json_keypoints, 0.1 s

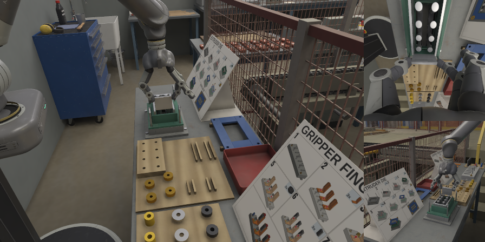R 563 78 1018, 1 -9 -100, 98 -21 3, 59, tips 0 -42 176, 30 95 176, 0 40 178, -30 106 172. Base. Camera 340 -745 1427, 29 80 -53, 93 -36 -4
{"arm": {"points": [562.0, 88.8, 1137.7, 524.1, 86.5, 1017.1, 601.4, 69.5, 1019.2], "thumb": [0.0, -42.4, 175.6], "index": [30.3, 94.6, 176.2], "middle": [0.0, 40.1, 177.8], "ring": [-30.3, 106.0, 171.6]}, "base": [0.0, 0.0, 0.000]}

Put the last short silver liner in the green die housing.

{"arm": {"points": [562.0, 89.9, 1130.5, 531.4, 85.9, 1010.2, 594.0, 72.2, 1011.8], "thumb": [0.0, -23.4, 171.6], "index": [30.3, 94.4, 176.2], "middle": [0.0, 12.0, 170.7], "ring": [-30.3, 107.6, 170.9]}, "base": [0.1, 0.0, 0.000]}
